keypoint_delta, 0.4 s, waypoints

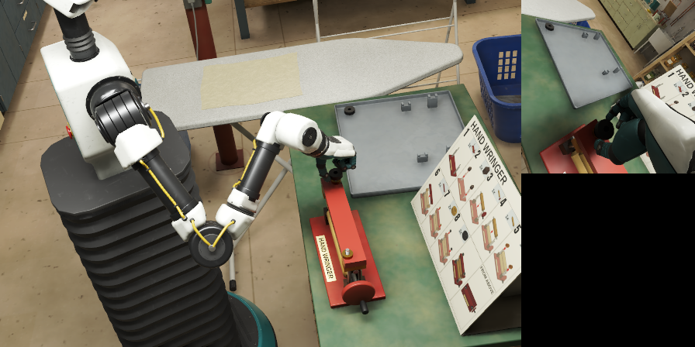R 31 1108 1215, 0 100 0, 80 0 60, 22, tips 16 23 124, 14 74 125, 6 45 74, -10 41 66, -21 40 60. Base. Camera 1291, -9 66 74, 99 14 0

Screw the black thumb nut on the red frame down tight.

R501500500511500508487500491t480511500i519490500m500500500r500500499l500500499 B500500499
